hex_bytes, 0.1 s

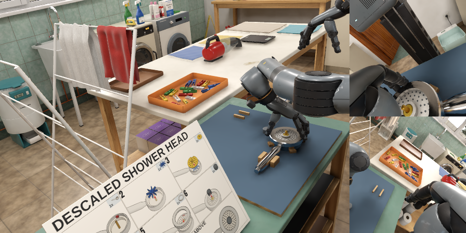R 446 319 999, 0 100 0, -65 0 76, 96, tips 17 -13 122, 29 106 123, 6 107 125, -18 107 121. L 314 582 897, 4 100 2, -93 3 37, 96, tips 16 13 122, 29 -108 123, 6 -109 124, -18 -102 121. Base. Camera 633, -6 46 89, 99 13 0

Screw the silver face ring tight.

8008008008008008000008008008008008008008008008008008008007FA8017FF80A8078D50FC800800800800800800800800800800800800800800800
